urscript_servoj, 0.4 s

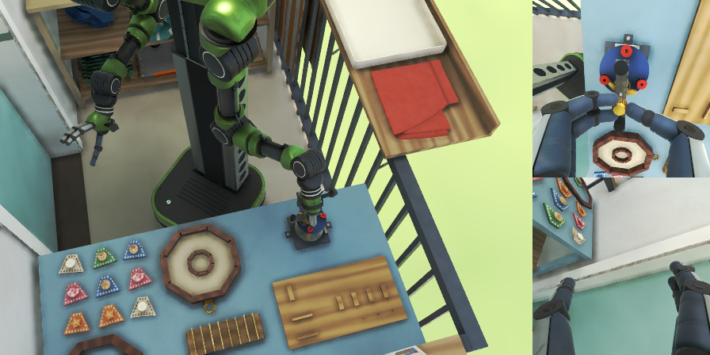R joints -10 -45 138 7 -49 12, 391 -169 226, 99 7 -15, 16 -26 95, 126, tips 0 -75 146, 12 74 147, -12 74 147. L joints 78 -8 128 19 -89 152, 180 557 176, -5 -4 -100, 70 71 -6, 7, tips 0 13 129, 12 -12 130, -12 -11 131. Torso joints 756. Base. Camera 811 724 1674, -40 -20 -89, -51 86 3
servoj([-0.1813, -0.7914, 2.4027, 0.1251, -0.8590, 0.2097]) # right
rq_move(0) # right
set_thumb([0.000, -0.075, 0.146]) # right
set_index([0.012, 0.074, 0.147]) # right
set_middle([-0.012, 0.074, 0.147]) # right
servoj([1.3689, -0.1361, 2.2364, 0.3287, -1.5474, 2.6468]) # left
rq_move(240) # left
set_thumb([0.000, 0.013, 0.129]) # left
set_index([0.012, -0.012, 0.130]) # left
set_middle([-0.012, -0.011, 0.131]) # left
set_torso([0.756])
set_base([0.000, 0.000, 0.0000])

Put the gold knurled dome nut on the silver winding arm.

servoj([1.3620, -0.1333, 2.2256, 0.3171, -1.5473, 2.6481]) # left
rq_move(255) # left
set_thumb([0.000, 0.011, 0.129]) # left
set_index([0.012, -0.010, 0.129]) # left
set_middle([-0.012, -0.007, 0.129]) # left
set_base([0.000, 0.000, -0.0002])
